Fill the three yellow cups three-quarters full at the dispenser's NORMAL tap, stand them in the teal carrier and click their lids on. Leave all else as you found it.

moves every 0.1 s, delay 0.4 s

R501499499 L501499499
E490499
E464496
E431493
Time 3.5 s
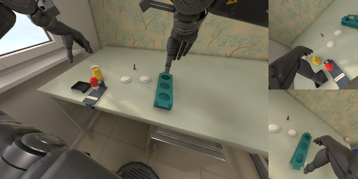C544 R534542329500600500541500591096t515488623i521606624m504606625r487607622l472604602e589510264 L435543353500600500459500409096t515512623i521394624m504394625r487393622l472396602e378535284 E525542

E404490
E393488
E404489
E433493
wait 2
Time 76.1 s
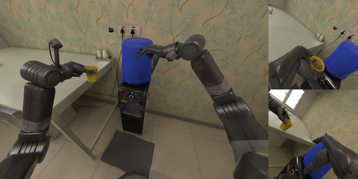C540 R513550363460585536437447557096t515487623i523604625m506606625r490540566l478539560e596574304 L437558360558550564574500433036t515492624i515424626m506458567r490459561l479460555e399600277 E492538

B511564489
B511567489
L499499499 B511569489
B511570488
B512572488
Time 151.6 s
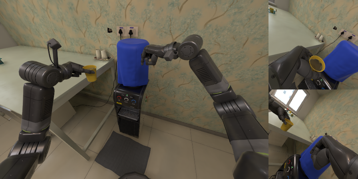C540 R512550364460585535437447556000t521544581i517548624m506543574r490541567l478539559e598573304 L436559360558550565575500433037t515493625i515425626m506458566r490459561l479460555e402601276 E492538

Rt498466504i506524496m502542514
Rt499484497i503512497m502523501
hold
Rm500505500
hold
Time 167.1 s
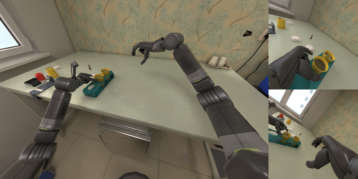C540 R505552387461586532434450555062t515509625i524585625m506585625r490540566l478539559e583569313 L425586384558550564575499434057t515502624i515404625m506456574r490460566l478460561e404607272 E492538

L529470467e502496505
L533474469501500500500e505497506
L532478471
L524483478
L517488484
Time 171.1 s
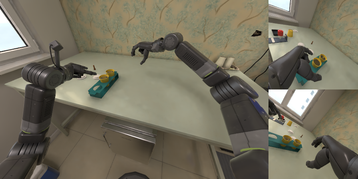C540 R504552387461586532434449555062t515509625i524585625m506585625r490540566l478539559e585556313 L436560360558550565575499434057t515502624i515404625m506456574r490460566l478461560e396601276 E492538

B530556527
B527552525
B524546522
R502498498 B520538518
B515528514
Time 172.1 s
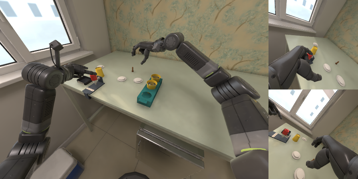C540 R506552386462587532433450555062t515509625i524585625m506585625r490540566l478539559e593556310 L438560359558549564575499434057t515502624i515404625m506456574r490460566l478461560e403601275 E492538

B530533519
B536541523
B541546526
B543549527
B545551529
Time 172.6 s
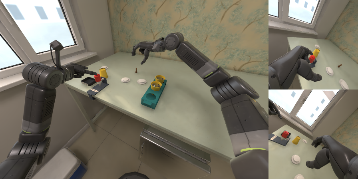C540 R504552387461586532434449555062t515509625i524585625m506585625r490540566l478539559e585556315 L437559360558550565575500434057t515502624i515404625m506456574r490460566l478461560e396601277 E492538

B544550529
B542547528
B538542525
B533537521
B526529517
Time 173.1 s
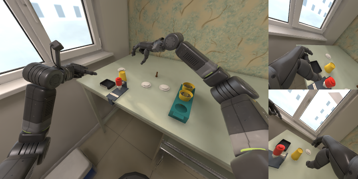C540 R505552387461586532434450555062t515509625i524585625m506585625r490540566l478539559e587556313 L437560360558550565575499434057t515502624i515404625m506456574r490460566l478461560e398601276 E492538

B518521512
B510511507
hold
hold
hold
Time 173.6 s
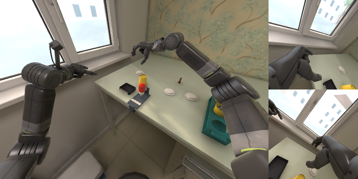C540 R506552386462587532433450555062t515509625i524585625m506585625r490540566l478539559e592556310 L438560359558549564575499434057t515502624i515404625m506456574r490460566l478461560e402601275 E492538

hold
hold
hold
L499499499
hold
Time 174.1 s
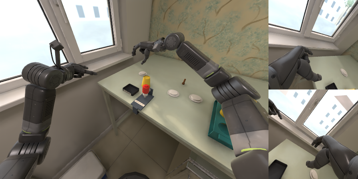C540 R505552387461586532434450555062t515509625i524585625m506585625r490540566l478539559e591556311 L438559359558550565575499433057t515502624i515404625m506456574r490460566l478461560e401601276 E492538

hold
hold
hold
R502504500498504499500
R506509501495507497500
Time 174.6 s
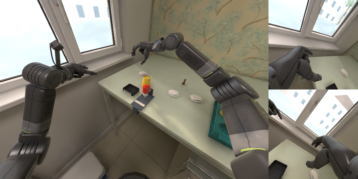C540 R505552387461586532434450555062t515509625i524585625m506585625r490540566l478539559e591556310 L437560360558550565575499434057t515502624i515404625m506456574r490460566l478461560e402601275 E492538

R510514502492512495500
R512518503490515494500
R513520503489516493500
R513520503489516493500
R513520504489516493500
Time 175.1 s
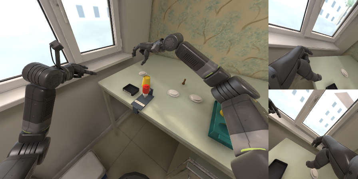C540 R507555387465589531436454561062t515509625i524585625m506585625r490540566l478539559e592555310 L437560360558550565575499434057t515502624i515404625m506456574r490460566l478461560e402601275 E492538

R513520504489516493500
R513521504489516493500
R513521504489517493500
R513520504489516494500
R513519503489515494500
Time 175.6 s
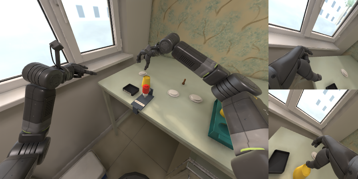C540 R514566389483597520452474584062t515509625i524585625m506585625r490540566l478539559e589552311 L437560360558550565575499434057t515502624i515404625m506456574r490460566l478461560e402601275 E492538

R510515503492512495500
R507511502494509496500
R504504500497505497500
hold
hold
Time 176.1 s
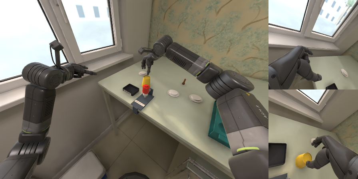C540 R521576391497600504475496597062t515509625i524585625m506585625r490540566l478539559e583551313 L437560360558550565575499434057t515502624i515404625m506456574r490460566l478461560e402601275 E492538

hold
R500511499e504503498
R501522500500500501500
R501529500
R501526500
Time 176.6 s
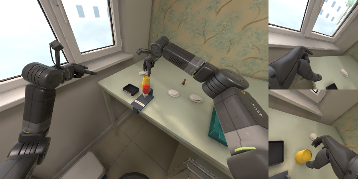C540 R522578392500600500481500598062t515509625i524585625m506585625r490540566l478539559e582550314 L437560360558550565575499434057t515502624i515404625m506456574r490460566l478461560e402601275 E492538

R500525498
R500521498
R500513499
hold
R500499499
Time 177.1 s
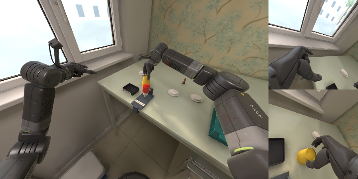C540 R523589392500600500481500598062t515509625i524585625m506586625r490540566l478539559e584555313 L437559359558550565575499434057t515502624i515404625m506456574r490460566l478461560e402600276 E492538

hold
hold
hold
R500496499t500501500i500497500m500497500
R500493499t500503500i500495500m500495500 L500498499
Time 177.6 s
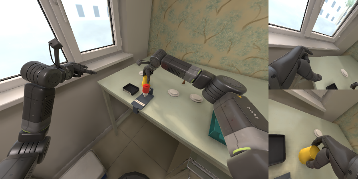C540 R523593392500600500481500598062t515509625i524585625m506585625r490540566l478539559e584557313 L437559359558550565575499434057t515502624i515404625m506456574r490460566l478461560e402600276 E492538

R500491499m500495500
R500491499t500503500i500495500m500495500
R500491499t500503500i500495500m500495500 L500498498
R500490499t500504500i500495500m500495500
R500490499i500495500m500495500 L499497499
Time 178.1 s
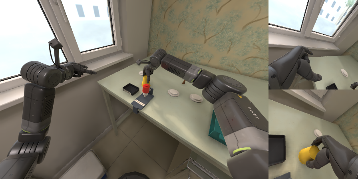C540 R523592392500600500481500598057t515510625i524582626m506582625r490540566l478539559e584556313 L437559359558550565575499434057t515502624i515404625m506456574r490460566l478461560e402600276 E492538

R500490499t500499500i500498500m500499500
R500489498t500503499m500498499r500500499
R500486498t500504499m500499499r500500498l501501498 L500498498
R500481498t500505499i500498499m500498499r500500497
R500477499t500505500m500498500l501500497e495487501 L500497498
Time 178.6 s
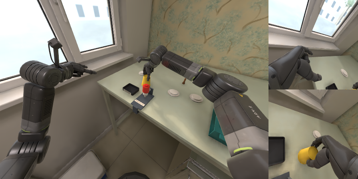C540 R523588392500600500481500598049t515512625i524576626m506576626r490540566l478539559e584554314 L437558359558550565575499434057t515502624i515404625m506456574r490460566l478461560e402600276 E492538

R500473499r500500498l500500498e496483500
R500468498e496483499 L500497499500500501500
R500464495501501502500
R499456493503502506500 L500496499
R499463486505505510500
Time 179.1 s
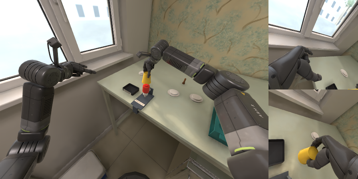C540 R522581392500600500481500598048t515513624i524576625m506576625r490540563l479540557e582550314 L437558359558550565575499434057t515502624i515404625m506456574r490460566l478461560e401600276 E492538

R499473480506506514500 L500498498
R498481477507507517500
R498484478507507518500 L500497499
R498484478507507517500
R497483478507507517500
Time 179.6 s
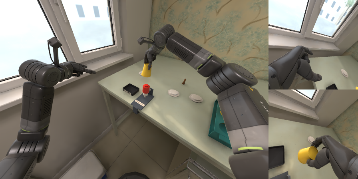C540 R522563388490599505486494599047t515514624i524575625m506576625r490540562l479540556e587545311 L437558359558550564575499434057t515502624i515404625m506456574r490460566l478461560e402599276 E492538

R496483477507507517500e522507487
R496483477507507517500e520505487
R497484477507507517500
R497485479506507516500i499497500m500497499r500501499 L500498499
R497489483505505513500
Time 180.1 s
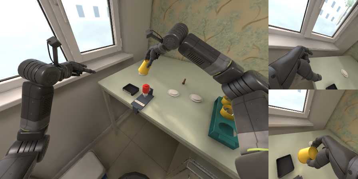C540 R519555378463591520502480598047t515514625i524575625m506576625r490540562l479540556e599550306 L437557359558550564575499434057t515502624i515404625m506456574r490460566l478461560e401599277 E492538

R497491488504504509500 L499498499
R498495493502502505500
hold
hold
hold
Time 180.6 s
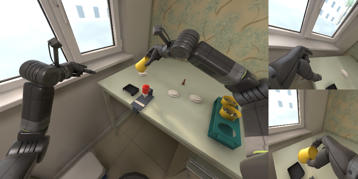C540 R517548370444576534519472594046t515514625i523574625m506575625r490541561l479540556e605553301 L437558360558550564575500434057t515502624i515404625m506456574r490460566l478461560e401599277 E492538

B499499500
B497497500
B495494499
B492491498
B488488498
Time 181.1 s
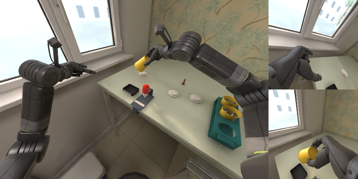C540 R517547369443574535521472594045t515514625i523574625m506574625r490541561l479540556e606554301 L437558360558550564575499434057t515502624i515404625m506456574r490460566l478461560e401599276 E492538

B484485498
B482482497
B479479496
B477476496
B473473496
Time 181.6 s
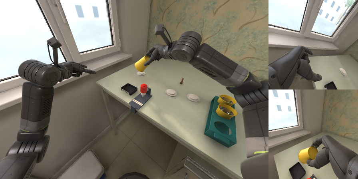C540 R517548368443574535521472594045t515514625i523574625m506574625r490541561l479540556e607553300 L437558359558550564575499434057t515502624i515404625m506456574r490460566l478461560e403599275 E492538

B471470496
B468467495
B466465494
B464463494
B461460494
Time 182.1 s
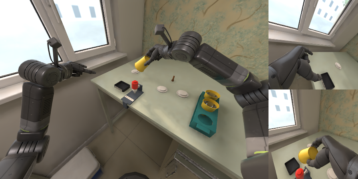C540 R517547369443574535521472594045t515514625i523574625m506574625r490541561l479540556e606553301 L437558359558550564575499434057t515502624i515404625m506456574r490460566l478461560e401599276 E492538

B458458493
B457457493
B454454492
B453453493
B452451492
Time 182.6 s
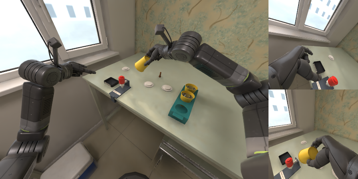C540 R517548369443574535521472594045t515514625i523574625m506574625r490541561l479540556e609553299 L437558360558550564575499434057t515502624i515404625m506456574r490460566l478461560e404599275 E492538

B450449492
R501499499 B449448491
B448448492
B447446491
B447446491
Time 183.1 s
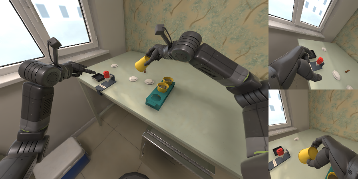C540 R517547369443574535521472594045t515514625i523574625m506574625r490541561l479540556e609554298 L437558360558550564575499434057t515502624i515404625m506456574r490460566l478461560e405599274 E492538

B445445491
B445444491
B445444491
B445444491
B444444491
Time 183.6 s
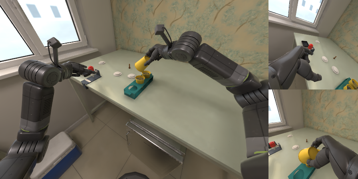C540 R517548369443574535521472594045t515514625i523574625m506574625r490541561l479540556e609554298 L437558360558550564575499434057t515502624i515404625m506456574r490460566l478461560e405599274 E492538

B445444491
B446445491
B446446492
B447446492
B447446491
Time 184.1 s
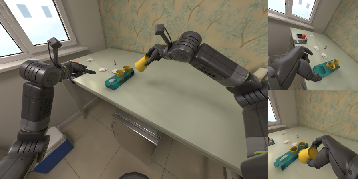C540 R517548369443574535521472594045t515514625i523574625m506574625r490541561l479540556e609554298 L437558360558550564575499434057t515502624i515404625m506456574r490460566l478461560e405599274 E492538

B449448491
Rt500504499i501499500m500499500 B449449492
B452451493
B453452492
B455455492
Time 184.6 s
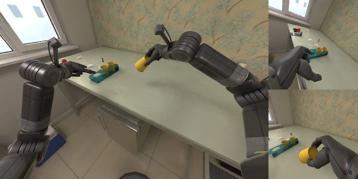C540 R517548369443574535521472594045t515514625i523574625m506574625r490541561l479540556e609554299 L436558360558550564575500434057t515502624i515404625m506456574r490460566l478461560e404599274 E492538

B456456493
B458458494
B461460494
B463462494
B466465494
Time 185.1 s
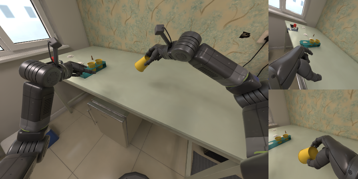C540 R517548369443574535521472594045t515515624i524574625m506574625r490541561l479540556e608554299 L436558360558550564575500434057t515502624i515404625m506456574r490460566l478461560e404599275 E492538

B468467494
B471470495
B473473496
B476476496
B479479496
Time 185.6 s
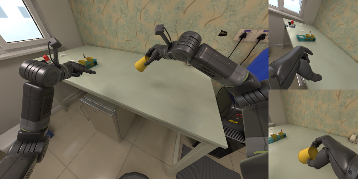C540 R517548369443574535521472594045t515515624i524574625m506574625r490541561l479540556e607554300 L436558360558550565575500434057t515502624i515404625m506456574r490460566l478461560e403599276 E492538

B482481497
B484484498
B487487498
B490490498
B494494499
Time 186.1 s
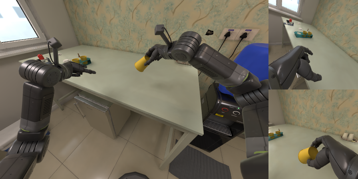C540 R517547369443574535521472594045t515515624i524574625m506574625r490541561l479540556e606554301 L436558360558550565575500434057t515502624i515404625m506456574r490460566l478461560e402599276 E492538

B497497500
B499498500
B499495499
B497490499
B496484498
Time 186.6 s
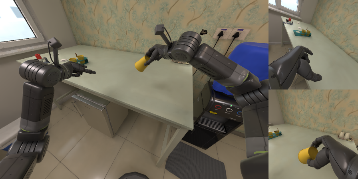C540 R517547369443574535521472594045t515515624i524574625m506574625r490541561l479540556e605554302 L436557360558550565575500434057t515502624i515404625m506456574r490460566l478461560e400599277 E492538

L504497497501500501500 B494478498
B493473497
B491469497
B490464496
B488460495
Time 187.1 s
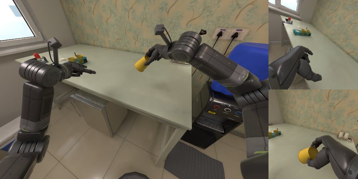C540 R517547369443574535521472594045t515515624i524574625m506574625r490541561l479540556e608554301 L437558360558550564575499434057t515502624i515404625m506456574r490460566l478461560e404599276 E492538

L501499499 B487455495
Rt501503500i499498500m500498500 B486452494
B485447494
B484444493
B484441494
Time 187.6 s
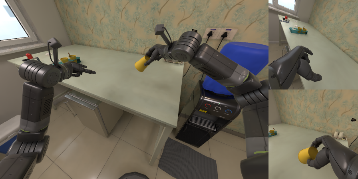C540 R517548369443574535521472594045t515515624i524574625m506574625r490541561l479540556e609554300 L437558360557550565575500434057t515502624i515404625m506456574r490460566l478461560e404600276 E492538

B483438493
B482436493
B481434492
B480431492
B480430492
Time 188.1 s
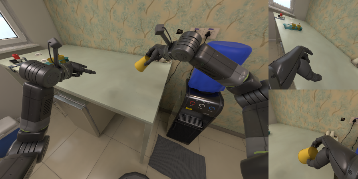C540 R517547369443574535521472594044t516515624i523574625m506574625r490541561l479540556e610554300 L437558360557550565575500434057t515502624i515404625m506456574r490460566l478461560e405600276 E492538

B480429492
B480429492
B480429492
B480430492
B480430492
